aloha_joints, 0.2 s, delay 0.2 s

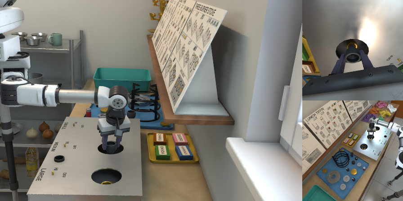R joints 77 97 -91 77 -67 98 -114, 689 -315 81, -12 27 -95, -90 -43 -1, 43. Torso joints 580. Base. Camera 767 -1458 667, 5 94 -33, 100 -4 5
[1.337, 1.697, -1.589, 1.336, -1.167, 1.706, -1.997, 0.39, 0.580, 0.000, 0.000, 0.000]

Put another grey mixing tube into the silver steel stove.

[1.339, 1.697, -1.590, 1.339, -1.169, 1.703, -1.996, 0.55, 0.580, 0.000, 0.000, 0.000]
